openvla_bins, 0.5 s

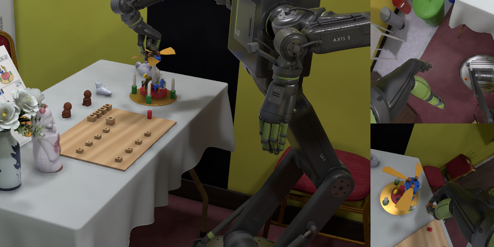R -133 -246 2247, -5 92 39, 93 -10 34, 0, tips 15 36 124, 17 57 125, 7 45 63, -10 43 56, -22 42 50. L 229 12 1492, 33 60 73, 58 -74 35, 96, tips 15 12 123, 21 -106 124, 4 -106 125, -13 -107 122, -28 -104 102. Base. Camera 1635, 6 -91 -41

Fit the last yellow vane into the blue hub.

147 99 175 129 92 111 0 128 128 128 128 128 128 128 128 128 128 128 128 128 128 128 129 128 128 128 128 128 255 128 128 128 128 128 128 128 128 128 128 128 128 128 128 128 128 128 128
